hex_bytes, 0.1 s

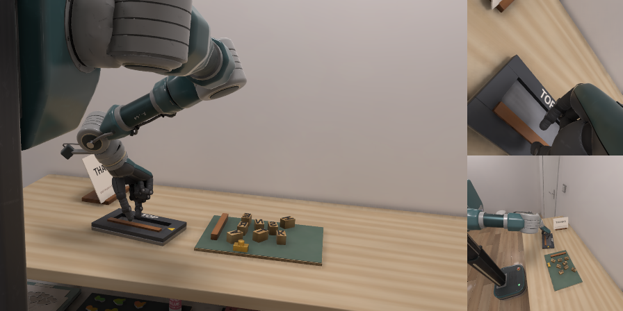R -209 466 1210, 23 94 -24, 38 14 91, 9, tips 15 30 124, 15 62 125, 7 45 63, -10 42 56, -22 42 51. Base. Camera 1363, 1 25 97, 100 -5 0

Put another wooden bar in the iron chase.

800800800800800800E6D8008008008008008008007FC83A80D7E381280C7F082B800800800
